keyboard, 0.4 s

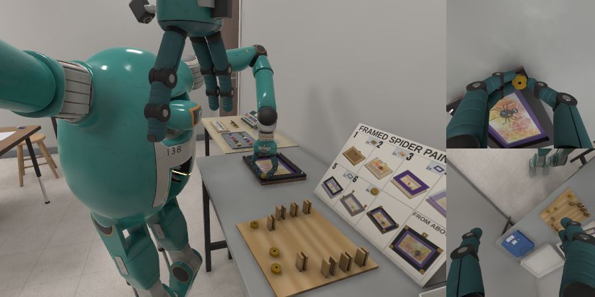R -35 69 302, 0 100 0, 42 0 91, 126, tips 0 -75 146, 12 74 147, -12 74 147. L 160 457 881, -1 100 -2, -96 0 29, 17, tips 0 18 145, 12 -16 146, -12 -17 146. Base. Camera 1264, 0 37 93, 100 1 0

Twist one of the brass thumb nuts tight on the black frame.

L> f1 w1 k1 e46 x15 thumb 0 -1 -1 middle 0 -2 0
